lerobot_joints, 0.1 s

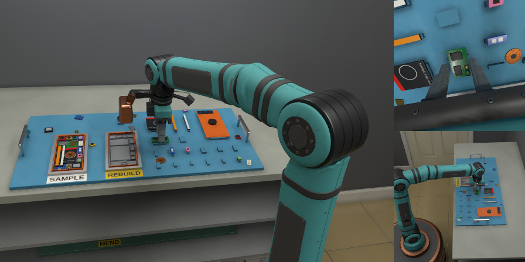R joints -26 0 107 0 73 -68, 584 255 42, 0 0 -100, -100 -7 0, 36. Camera -384 334 710, 82 -17 -55, -15 -99 8
{"j1.pos": -26.0, "j2.pos": -0.4, "j3.pos": 107.4, "j4.pos": 0.0, "j5.pos": 72.7, "j6.pos": -68.0, "grip.pos": 33}

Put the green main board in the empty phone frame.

{"j1.pos": -26.0, "j2.pos": 0.0, "j3.pos": 108.1, "j4.pos": 0.0, "j5.pos": 71.6, "j6.pos": -68.0, "grip.pos": 33}
